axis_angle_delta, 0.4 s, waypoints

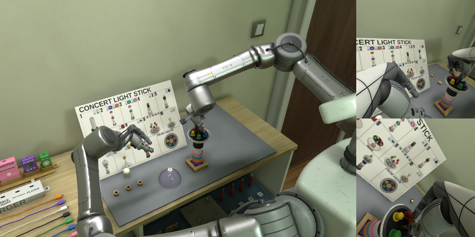R 623 -14 192, -11 -33 -94, 97 -22 -4, 2, tips 16 37 134, 17 63 135, 7 47 80, -11 43 71. L 622 218 215, -29 -65 -71, -91 41 0, 12, tips 15 -31 134, 16 -71 136, 7 -47 80, -11 -43 72. Base. Camera -137 686 986, 64 -50 -59, -60 -80 3

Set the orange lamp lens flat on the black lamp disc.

right position: 0.0 0.0 -0.1; gripper: 0.0; thumb: 0.0 0.7 -0.2; index: 0.1 -0.8 -0.2; middle: 0.0 0.0 -0.3; ring: 0.0 0.0 -0.2
left position: 0.0 0.0 0.0; rotation: 1.00 -0.05 0.07 0.1; gripper: 1.2; thumb: 0.0 0.0 0.0; index: 0.0 0.0 0.0; middle: 0.0 0.0 0.0; ring: 0.0 0.0 -0.1
base: 0.0 0.0 0.0
